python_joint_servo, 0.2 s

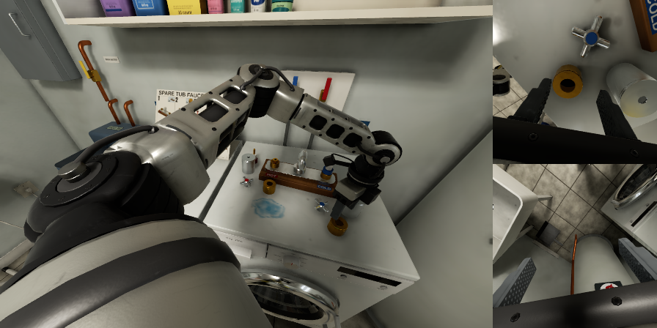R joints -12 133 38 94 -45 104 -151, 358 -310 420, 0 0 -100, 0 100 0, 110. L joints 101 30 -117 88 -79 70 138, 489 149 79, 0 0 -100, 100 -9 0, 61. Torso joints 438. Base. Head 55 38. Camera 90 70 474, 46 64 -61, 82 -58 0
right.servo_j([-0.210, 2.324, 0.671, 1.632, -0.788, 1.812, -2.637])
right.gripper.move(0.110)
left.servo_j([1.767, 0.524, -2.040, 1.537, -1.377, 1.213, 2.417])
left.gripper.move(0.061)
torso.move(0.438)
base.move(0.000, 0.000, 0.000)
head.move(0.953, 0.659)

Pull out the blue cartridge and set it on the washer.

left.servo_j([1.793, 0.550, -2.008, 1.416, -1.326, 1.292, 2.225])
left.gripper.move(0.038)
